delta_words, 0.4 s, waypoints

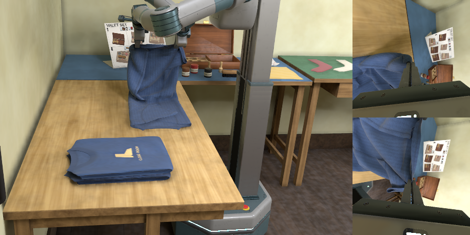R 23 431 2070, -12 59 80, -9 -81 58, 3. L -172 430 2042, -11 69 71, -10 -72 69, 4. Base. Camera 710, 2 37 93, 100 -5 0

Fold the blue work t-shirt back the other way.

R down 2 away 4 tipnear 2 close 3 L left 1 down 2 away 4 tipnear 2 close 4
